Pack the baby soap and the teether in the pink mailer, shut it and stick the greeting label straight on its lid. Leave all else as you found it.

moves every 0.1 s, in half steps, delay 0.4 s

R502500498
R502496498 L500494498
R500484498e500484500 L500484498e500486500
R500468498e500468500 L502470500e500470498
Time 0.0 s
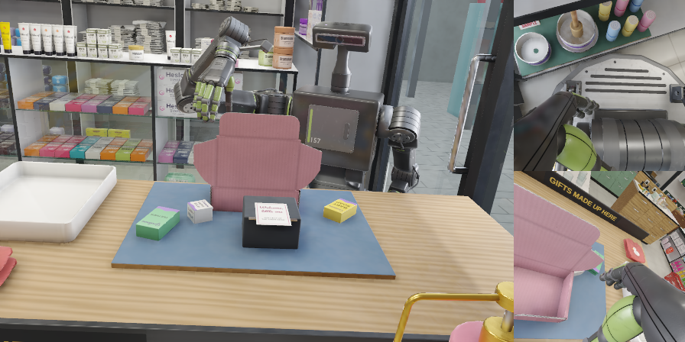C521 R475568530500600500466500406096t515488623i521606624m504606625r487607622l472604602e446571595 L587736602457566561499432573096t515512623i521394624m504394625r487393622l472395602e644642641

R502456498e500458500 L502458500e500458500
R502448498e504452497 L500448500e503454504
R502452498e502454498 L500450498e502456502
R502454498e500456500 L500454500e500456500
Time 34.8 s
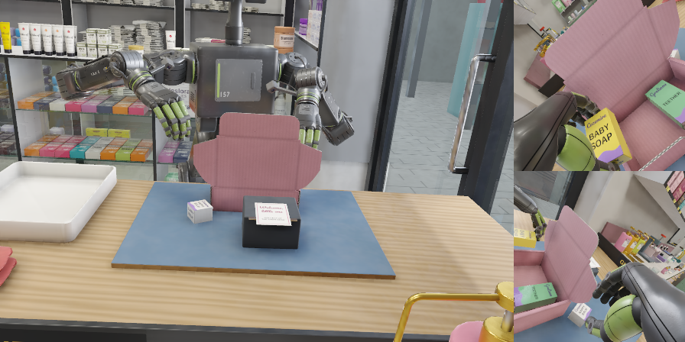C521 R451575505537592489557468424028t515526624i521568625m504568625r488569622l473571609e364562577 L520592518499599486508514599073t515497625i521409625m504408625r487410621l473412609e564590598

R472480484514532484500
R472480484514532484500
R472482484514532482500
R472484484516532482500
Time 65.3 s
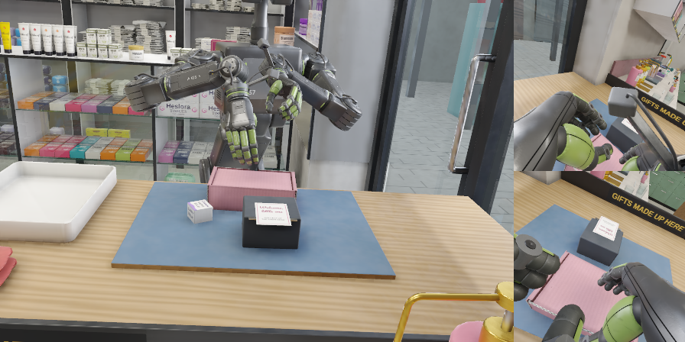C521 R498591525526596509498510401081t515499625i521595626m504595625r487595621l472597606e417566569 L512563534464555425415514551020t515471625i521435626m504436625r487435621l473434609e571579603

B539525537
B546530544
R506500497 B550533549
B550534550
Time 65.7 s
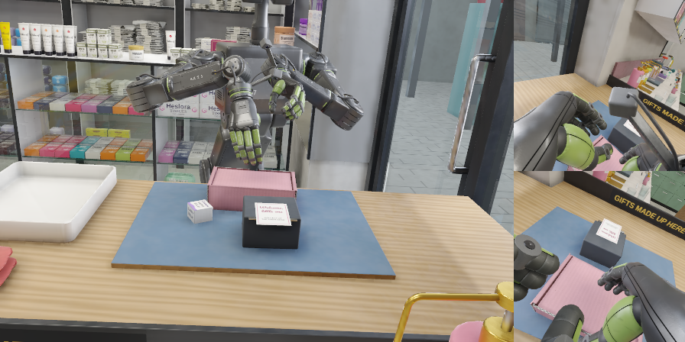C521 R505591523526596510501510400081t515499625i521595626m504595625r487595621l472597606e427566561 L518562533466554423414515548020t515471625i521435626m504436625r487435621l473434609e580579602

B547532547
B542528542
B535523535
B525516525
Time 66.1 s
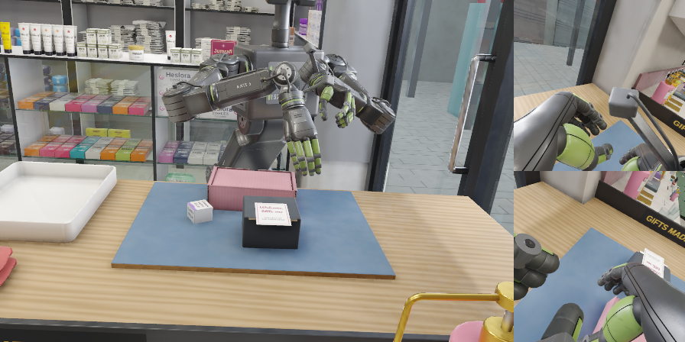C521 R546592510524596514515510402081t515499625i521595626m504595625r487595621l472597606e463566537 L558563521476555420408514536020t515471625i521435626m504436625r487435621l473434609e609579599

B513509514
hold
hold
hold
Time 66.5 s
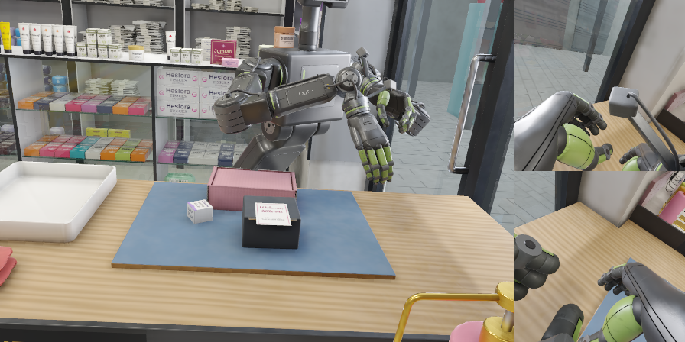C521 R581591505522596516526510404081t515499625i521595626m504595625r487595621l472597606e491565523 L591563517486554417404514526020t515471625i521435626m504436625r487435621l473434609e630579600

hold
L510502497
hold
hold
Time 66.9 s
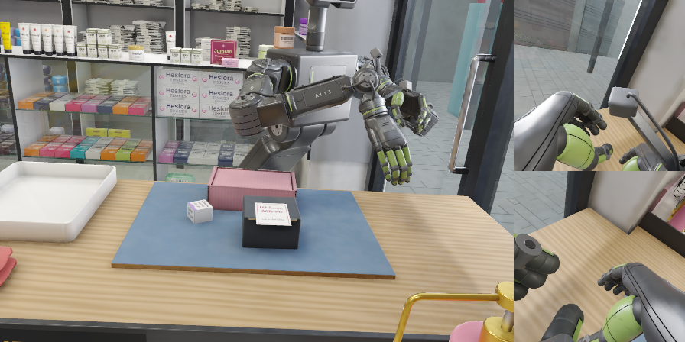C521 R584591505522596516528510404081t515499625i521595626m504595625r487595621l472597606e493565523 L594562518487554417404515524020t515471625i521435626m504436625r487435621l473434609e631579600

hold
hold
hold
R481498478496496513500t500510500i500489500m500488500r501487500l500492503 L529498520
